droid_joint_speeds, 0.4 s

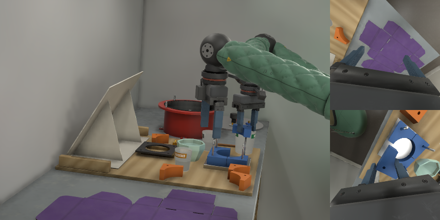R joints 129 52 -112 127 -65 84 -43, 576 -196 137, -1 0 -100, 93 37 0, 49. L joints 112 39 -91 89 106 -103 51, 824 197 234, 0 0 -100, 0 100 0, 110. Torso joints 457. Base. Camera 1236 1571 576, -20 -96 -21, -98 19 7

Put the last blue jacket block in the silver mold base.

[-0.04, 0.01, -0.03, 0.05, -0.09, -0.05, 0.01, 0.64, 0.00, 0.00, 0.00, 0.00, 0.00, 0.00, 0.00, 0.00, -0.001, 0.000, 0.000, 0.000]
